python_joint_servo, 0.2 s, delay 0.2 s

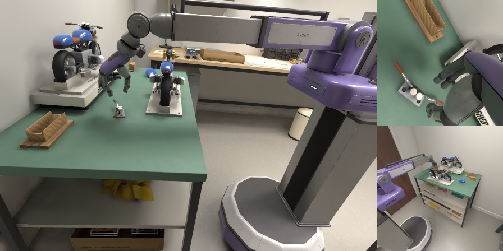R joints -8 87 264 -5 -59 -10, 865 105 952, -12 -21 -97, 95 26 -17, 35, tips 15 23 122, 24 73 123, 6 73 123, -9 31 78, -19 32 70. Torso joints 703. Base. Camera 681 779 1201, -11 -87 -48, -99 6 11
arm.servo_j([-0.139, 1.525, 0.264, -0.090, -1.037, -0.173])
arm.gripper.move(0.035)
arm.move_thumb(0.015, 0.023, 0.122)
arm.move_index(0.024, 0.073, 0.123)
arm.move_middle(0.006, 0.073, 0.123)
arm.move_ring(-0.009, 0.031, 0.078)
arm.move_little(-0.019, 0.032, 0.070)
torso.move(0.703)
base.move(0.000, 0.000, 0.000)

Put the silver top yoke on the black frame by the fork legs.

arm.servo_j([-0.151, 1.470, 0.268, -0.099, -0.982, -0.152])
arm.move_thumb(0.015, 0.022, 0.122)
arm.move_ring(-0.009, 0.031, 0.077)
arm.move_little(-0.018, 0.032, 0.071)
